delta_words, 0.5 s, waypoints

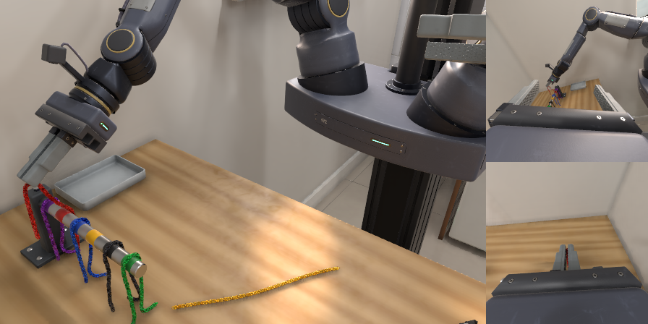R -292 312 476, -53 53 -66, -78 0 62, 4. L 213 126 465, -88 7 47, 45 44 78, 110. Camera 1313, 0 52 85, 100 0 0

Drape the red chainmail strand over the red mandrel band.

R right 2 down 50 away 2 tipaway 0 close 4 L right 1
